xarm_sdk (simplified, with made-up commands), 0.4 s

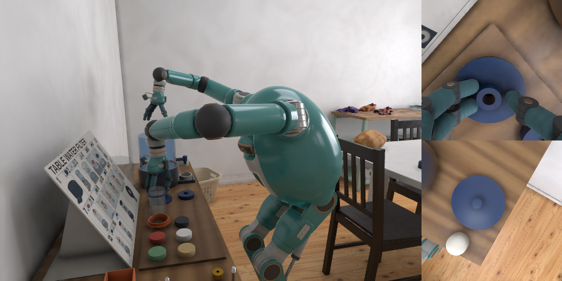R 518 -324 222, 14 9 -99, 53 -85 0, 126, tips 0 -94 133, 12 93 135, -12 93 134. L 517 131 30, -1 1 -100, -73 -68 0, 27, tips 0 23 145, 12 -22 147, -12 -22 146. Base. Camera 515 1054 438, -19 -95 -23, -98 20 -2
right.set_servo_cartesian([517.8, -323.9, 222.5, -179.9, -9.8, 31.8])
right.set_gripper_position(850)
right.move_thumb(0.0, -94.1, 132.6)
right.move_index(11.5, 92.7, 134.5)
right.move_middle(-11.5, 93.0, 134.3)
left.set_servo_cartesian([516.9, 131.1, 30.4, 179.8, 0.6, -46.9])
left.set_gripper_position(183)
left.move_thumb(0.0, 22.5, 145.5)
left.move_index(11.5, -21.7, 146.9)
left.move_middle(-11.5, -21.8, 146.4)
base.move(0.0, 0.0, 0.0)

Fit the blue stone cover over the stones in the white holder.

right.set_servo_cartesian([517.7, -324.0, 222.5, -179.9, -9.8, 31.8])
right.move_thumb(0.0, -94.3, 132.4)
right.move_index(11.5, 93.1, 134.3)
right.move_middle(-11.5, 92.5, 134.6)
left.set_servo_cartesian([516.6, 130.5, 29.3, 179.8, 0.5, -47.0])
left.set_gripper_position(107)
left.move_thumb(0.0, 16.7, 145.5)
left.move_index(11.5, -14.8, 146.9)
left.move_middle(-11.5, -17.2, 146.4)
